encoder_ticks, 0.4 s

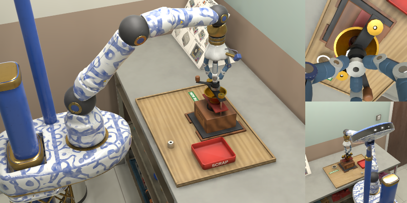R joints 29 34 45 78 -24 77 -165, 572 0 229, 0 1 -100, -100 -3 0, 21, tips 0 -19 147, 16 9 146, -16 9 147. Torso joints 574. Base. Camera -11 -1308 1115, 20 80 -57, 96 -28 -6
2376,2439,2563,2935,1777,2928,166,21,0,-19,147,16,9,146,-16,9,147,574,0,0,2048

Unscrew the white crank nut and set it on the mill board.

2386,2443,2582,2926,1770,2940,82,6,0,-8,142,3,1,139,-2,1,139,574,0,0,2048
